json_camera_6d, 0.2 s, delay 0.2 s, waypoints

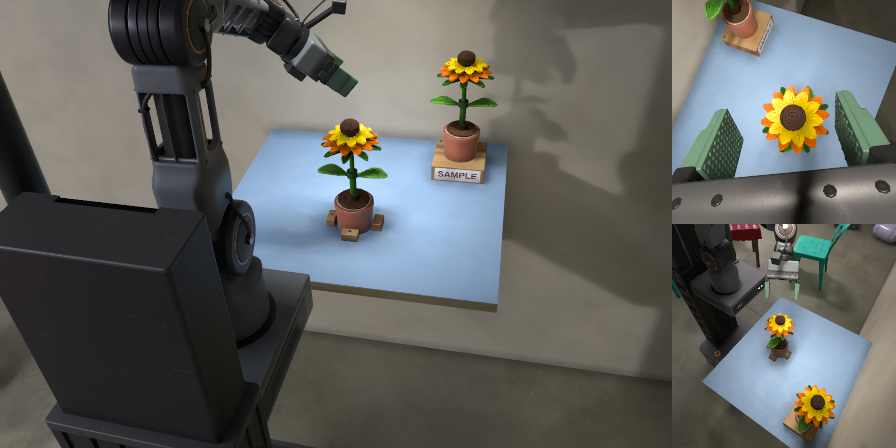R 6 -272 1175, 72 39 57, 28 58 -76, 81. Base. Camera 1668, -6 -78 -62
{"arm": {"position": [0.006, -0.272, 1.175], "rotation": [0.632, -0.711, -0.308, 0.283, 0.582, -0.763], "gripper": 0.081}, "base": [0.000, 0.000, 0.000]}

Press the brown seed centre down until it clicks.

{"arm": {"position": [0.028, -0.227, 1.218], "rotation": [0.634, -0.708, -0.311, 0.279, 0.585, -0.762], "gripper": 0.023}, "base": [0.000, 0.000, 0.000]}
